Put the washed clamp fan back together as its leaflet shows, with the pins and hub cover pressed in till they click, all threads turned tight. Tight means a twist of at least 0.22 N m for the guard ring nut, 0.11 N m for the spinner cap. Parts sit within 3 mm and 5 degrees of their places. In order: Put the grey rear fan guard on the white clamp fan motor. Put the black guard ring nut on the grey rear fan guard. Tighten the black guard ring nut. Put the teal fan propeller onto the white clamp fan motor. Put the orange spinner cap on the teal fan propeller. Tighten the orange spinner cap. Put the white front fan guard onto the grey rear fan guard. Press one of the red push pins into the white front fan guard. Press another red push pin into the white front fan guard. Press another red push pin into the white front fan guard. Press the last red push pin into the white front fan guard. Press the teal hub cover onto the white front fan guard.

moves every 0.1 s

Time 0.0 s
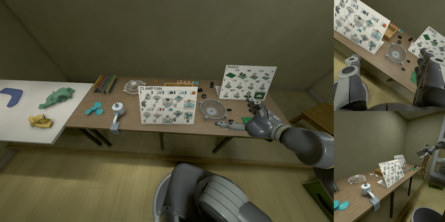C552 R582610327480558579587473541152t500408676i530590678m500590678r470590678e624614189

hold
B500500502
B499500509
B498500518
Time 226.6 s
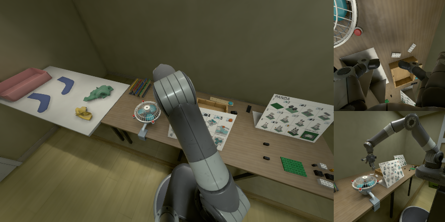C553 R509664406525595516550472582045t500465658i530624657m500533660r470625657e505556306

R551507517505516505500e515504514
R550508516505516504500
R550508515505515504500
R551508515505515505500
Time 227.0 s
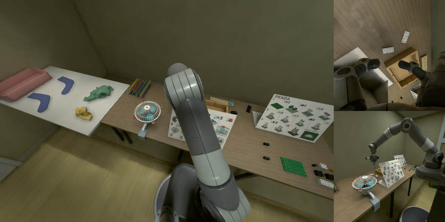C553 R534668414523596517572472563045t500465658i530624657m500533660r470625657e512558313

R552508514506516505500
R552508513506515504500
R551508512506515504500
R552507511506515504500
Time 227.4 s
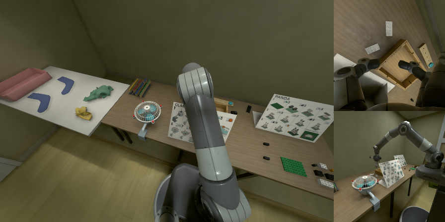C553 R557672420521596520587473541045t500465658i530624657m500533660r470625657e522561319

R552507510506515504500
R551508509506515504500
R551508509506515504500
R552508508506514504500
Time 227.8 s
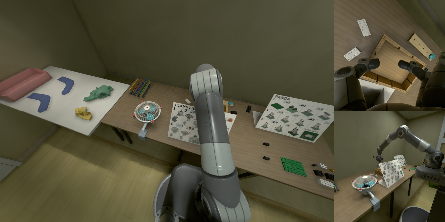C553 R580675424519595523596476517045t500465658i530624657m500533660r470625657e533565325

R553508507506514504500
R553507507506514504500
R552508506506514503500
R552508505506514503500
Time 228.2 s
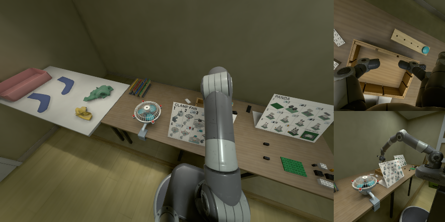C553 R603679428519594526598481494045t500465658i530624657m500533660r470625657e546571330

R553508505506514503500
R553508505506513503500
R552508505507513503500
R552507505507513503500
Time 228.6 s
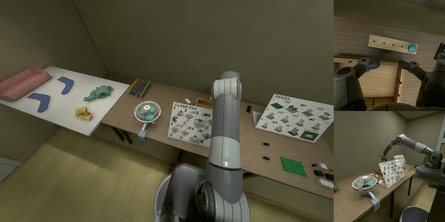C553 R627682430520593530595488472045t500465658i530624657m500533660r470625657e559579334

R552507505507513503500
R552509505507513504500
R551511505506512503500
R544519505505510502500
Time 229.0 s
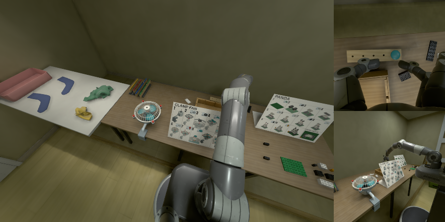C552 R650687432522592534589496454045t500465658i530624657m500533660r470625657e575591335

R533527504505507502500
R518528502504504501500
R507522501
R500512501
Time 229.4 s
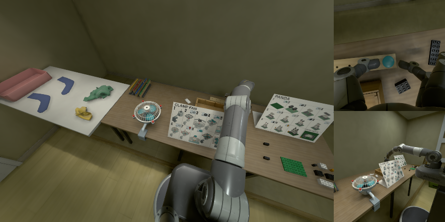C553 R657697433522591536586500449045t500465658i530624657m500533660r470625657e583603335

hold
hold
hold
hold
hold
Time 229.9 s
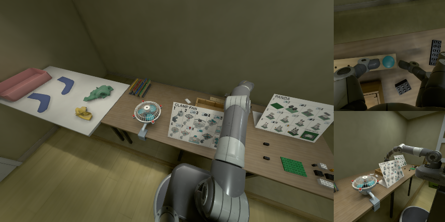C553 R657698433522590537586500449045t500465658i530624657m500533660r470625657e583604335

R499509501
R499519501
R500521500
R500517500500501500500t500502500m500496500
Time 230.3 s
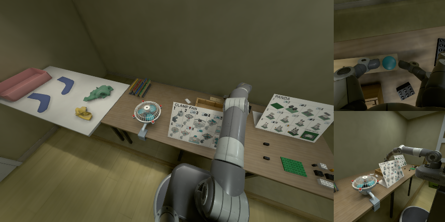C553 R657704433522591536586500449045t500465658i530624657m500533660r470625657e584608335

R500509500t500503500m500495500
R500505500m500495500
Rt500506500m500495500
Rm500495500
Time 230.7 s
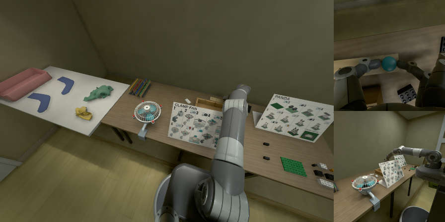C552 R657707434522590536586500449037t500468658i530624657m500528660r470625657e584610336

Rm500500501
Rt500500499m500497499
Rt500504497i500496503m500490495r500495504
Rt500509496i500493506m500483492r500493506
R499499499t500511495i500493506m500482491r500493506
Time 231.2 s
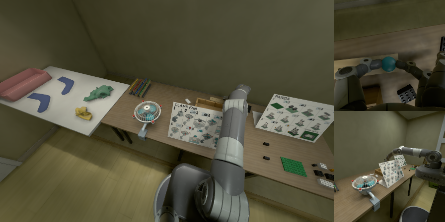C553 R657707434522590536586500448032t500470657i530621660m500525659r470621660e584610336

R499489500t500512496i500492506m500481492r500492506
R498477500t500511496i500492506m500483493r500492506
R488467497500499500500t500509496i500492506m500486494r500492506
R475465494500498500500t500506498i500492505m500491497r500492505
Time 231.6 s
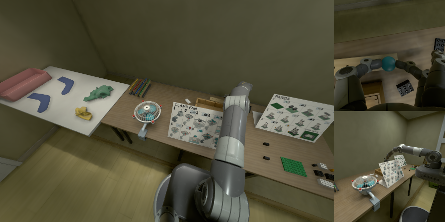C553 R656701433522590537586500449031t500470658i530613666m500524660r470613666e581601335

R462471491499496500500t500506497i500492505r500492505
R454480488499495500500t500508497i500493504m500489496r500493504
R450484488499495500500t500509496i500493504m500487494r500492504
R450484488499495500500t500510496i500494503m500485493
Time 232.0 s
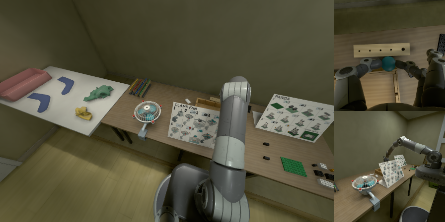C553 R636688428520590538589500455031t500470658i530603673m500524660r470603673e568580332

R450484488499495501500t500511495i500495502m500483492r500494503
R450485487499494501500t500512495i500496502m500481491r500495502
R450485487499494500500i500496502
R450484488499494500500t500514494m500480490r500497501
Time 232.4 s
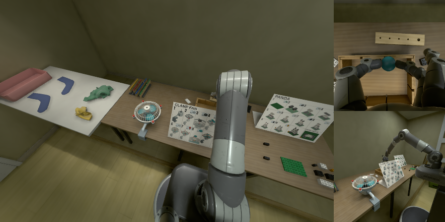C553 R613681423516590540593500463031t500470658i530597675m500524660r470596676e556565326

R450484488499494500500
R450485488499493500500
R450485488499493501500
R451484488499493501500
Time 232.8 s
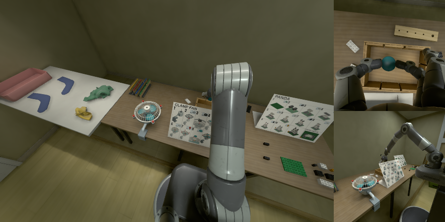C553 R591674417512590541596499472031t500471658i530595676m500525660r470595676e546554318

R451484488499493500500
R450484488499492500500
R450485489500492501500
R452485488500492501500
